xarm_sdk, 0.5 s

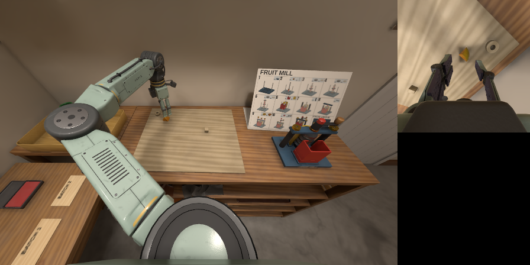R 795 184 882, 0 0 -100, 83 55 -1, 50. Base. Head 0 49. Camera 234 0 1335, 66 0 -75, 0 -100 0
arm.set_servo_cartesian([795.1, 184.0, 881.7, -179.7, -0.1, 123.6])
arm.set_gripper_position(355)
base.move(0.0, 0.0, 0.0)
head.move(0.1, 48.6)

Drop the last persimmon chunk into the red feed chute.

arm.set_servo_cartesian([795.6, 183.8, 867.0, -179.7, -0.1, 123.7])
